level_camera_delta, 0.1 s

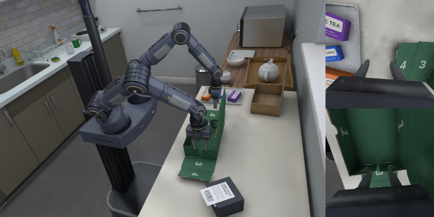R 69 818 860, 3 100 -1, 93 -3 -36, 46. L 222 854 1270, 0 100 0, -35 0 -93, 60. Base. Camera 899, -8 55 83, 99 14 0

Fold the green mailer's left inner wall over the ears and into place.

R499514500501500501503 L501527501500500500500 B500500500
